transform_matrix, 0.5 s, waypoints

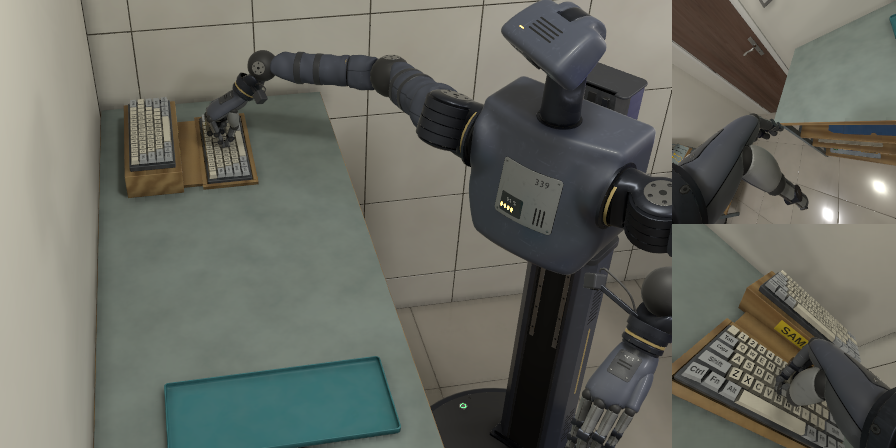R 131 -832 38, 1 -1 -100, 80 -60 1, 0, tips 13 39 124, 17 50 125, 6 43 72, -9 40 64, -21 39 58. L 459 354 222, 0 0 -100, -100 0 0, 96, tips 15 12 123, 21 -106 124, 4 -106 125, -13 -107 122, -28 -104 102. Base. Camera 1396 694 1284, -59 -54 -61, -68 74 1
right matrix: 0.604 0.797 0.008 0.131 0.797 -0.603 -0.009 -0.832 -0.002 0.012 -1.000 0.038; gripper: 0.000; thumb: 0.013 0.039 0.124; index: 0.017 0.050 0.125; middle: 0.006 0.043 0.072; ring: -0.009 0.040 0.064; little: -0.021 0.039 0.058
left matrix: 0.000 -1.000 0.001 0.459 -1.000 0.000 -0.004 0.354 0.004 -0.001 -1.000 0.222; gripper: 0.096; thumb: 0.015 0.012 0.123; index: 0.021 -0.106 0.124; middle: 0.004 -0.106 0.125; ring: -0.013 -0.107 0.122; little: -0.028 -0.104 0.102
base: 0.000 0.000 0.000

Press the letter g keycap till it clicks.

right matrix: 0.602 0.799 0.002 0.134 0.799 -0.602 -0.001 -0.828 0.000 0.002 -1.000 0.044; thumb: 0.015 0.041 0.124; index: 0.018 0.047 0.125; ring: -0.010 0.040 0.064; little: -0.021 0.039 0.059
left matrix: 0.000 -1.000 0.000 0.460 -1.000 0.000 0.000 0.351 0.000 0.000 -1.000 0.223
base: 0.000 0.000 0.001
